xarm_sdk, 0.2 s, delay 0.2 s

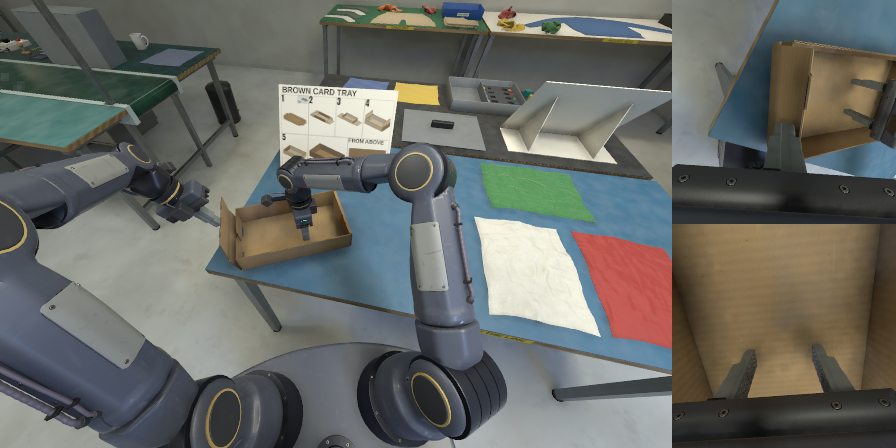R 521 33 15, 0 0 -100, 99 14 0, 60. L 490 259 125, 6 -42 -91, 13 -90 42, 0. Base. Camera 47 -9 625, 62 -8 -78, -13 -99 0
right.set_servo_cartesian([521.2, 32.9, 14.9, 179.9, 0.0, 97.8])
right.set_gripper_position(465)
left.set_servo_cartesian([489.7, 259.4, 124.5, 155.0, 0.2, 8.0])
left.set_gripper_position(0)
base.move(0.0, 0.0, 0.0)

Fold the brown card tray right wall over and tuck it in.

right.set_servo_cartesian([519.7, 32.8, 7.1, 180.1, 0.1, 97.8])
right.set_gripper_position(468)
left.set_servo_cartesian([490.8, 253.0, 125.7, 155.6, 0.1, 8.0])
left.set_gripper_position(2)
